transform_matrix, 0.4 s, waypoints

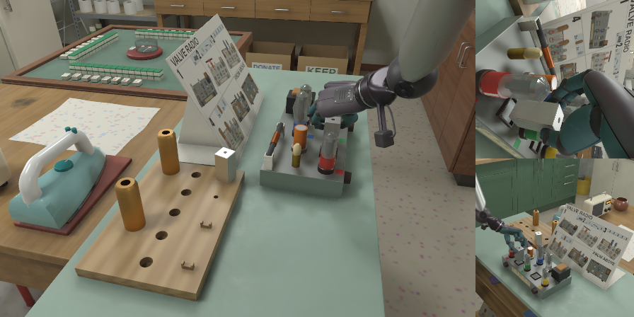R 452 -233 131, -2 -64 -76, 100 -2 -1, 28, tips 15 25 124, 23 68 125, 6 68 125, -10 43 56, -22 42 51. Base. Camera 476 513 525, 21 -80 -56, -97 -24 -1
matrix: 0.012 1.000 -0.021 0.452 0.764 -0.023 -0.645 -0.233 -0.645 -0.008 -0.764 0.131; gripper: 0.028; thumb: 0.015 0.025 0.124; index: 0.023 0.068 0.125; middle: 0.006 0.068 0.125; ring: -0.010 0.043 0.056; little: -0.022 0.042 0.051
base: 0.000 0.000 0.000

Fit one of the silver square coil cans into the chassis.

matrix: 0.012 1.000 -0.021 0.452 0.764 -0.023 -0.645 -0.231 -0.645 -0.008 -0.764 0.123; gripper: 0.014; thumb: 0.016 0.052 0.116; index: 0.022 0.055 0.121; middle: 0.006 0.055 0.120; little: -0.021 0.041 0.052
base: 0.000 0.000 -0.001
